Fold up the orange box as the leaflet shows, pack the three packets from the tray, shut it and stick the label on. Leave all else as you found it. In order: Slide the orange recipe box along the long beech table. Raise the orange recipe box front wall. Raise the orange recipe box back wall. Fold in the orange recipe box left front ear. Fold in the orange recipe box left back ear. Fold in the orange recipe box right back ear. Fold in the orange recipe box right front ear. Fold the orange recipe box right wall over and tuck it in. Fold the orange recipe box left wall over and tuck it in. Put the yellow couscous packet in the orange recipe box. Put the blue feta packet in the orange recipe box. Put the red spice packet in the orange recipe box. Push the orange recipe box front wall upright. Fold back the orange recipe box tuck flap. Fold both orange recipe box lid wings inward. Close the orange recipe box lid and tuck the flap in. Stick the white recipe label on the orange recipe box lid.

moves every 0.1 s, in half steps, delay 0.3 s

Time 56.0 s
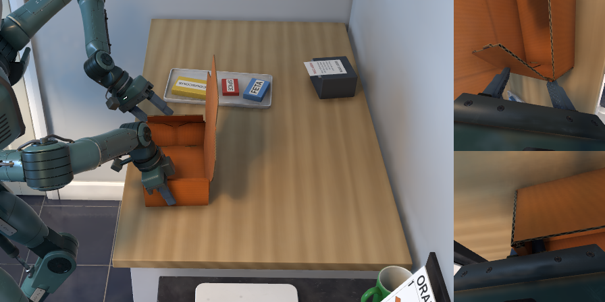C540 R477793552536593501494501600009e425712492 L467776610570571490438567541070e410705681

L508536480552576537500
L513534485542572537500
L523536491524546528500
L524538497508520519500
L518528498498504511500
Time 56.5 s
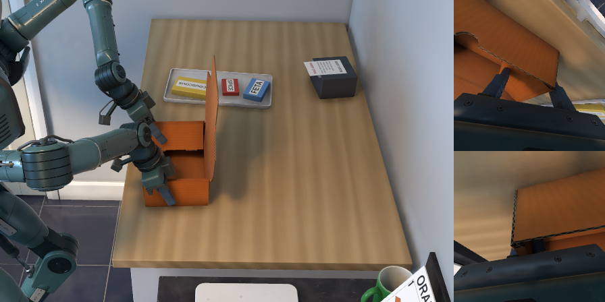C540 R477793552536593501495501600009e425713492 L466783604552585502468517593071e417699664

L510516498
L504506499498500500497
L504504499498500500508
L502504498498500500510
hold
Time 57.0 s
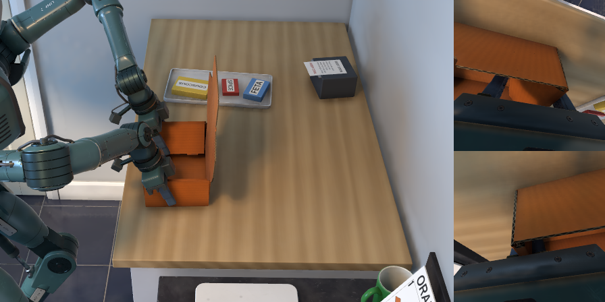C540 R477793551536593500495501600009e425713492 L470789603535593502495500600071e421703661

L500502502500498498491
hold
hold
L501500496
hold
